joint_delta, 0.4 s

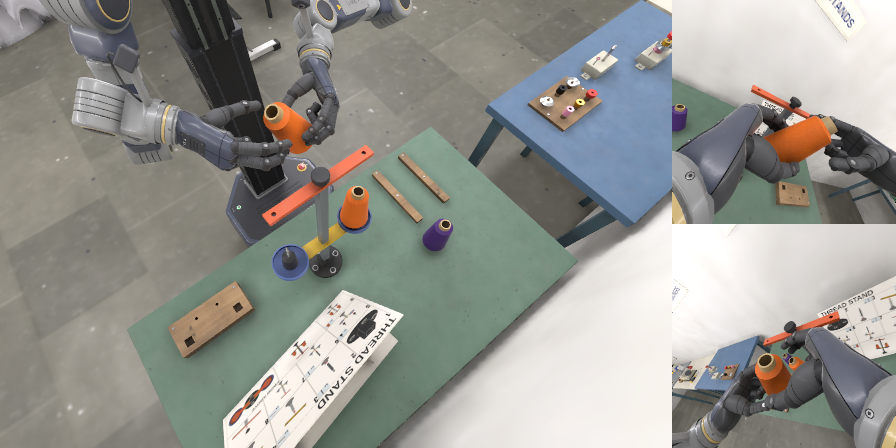R joints 56 19 -39 130 67 -86 55, 402 -94 462, 2 94 -34, 99 -7 -12, 80, tips 15 -1 124, 24 94 126, 6 95 125, -10 40 66, -21 39 60. L joints 60 41 -113 132 -13 -47 131, 396 -43 420, 25 -93 -26, -97 -26 0, 53, tips 15 -13 124, 24 -80 125, 7 -82 126, -10 -43 56, -22 -41 51. Torso joints 691. Base. Camera 767 -222 900, -33 23 -92, 61 79 -1

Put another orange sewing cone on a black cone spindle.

R472457473513439531500477t500512500i500490500m500488500r500500500l501500500 L500500500500500500500485t505459488i498520496m499523494r500500500l501501501 B500500500
